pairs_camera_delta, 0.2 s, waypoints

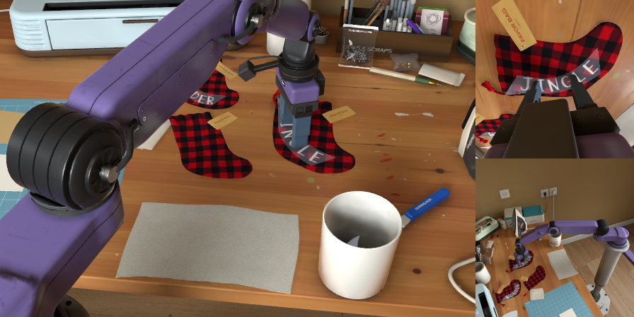R 103 -55 1118, 1 74 67, 24 65 -72, 60. Camera 731, -1 -74 -68

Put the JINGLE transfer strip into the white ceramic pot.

position x=+0 y=+2 z=+2 rotation rx=-0.1 ry=-0.3 rz=-0.1
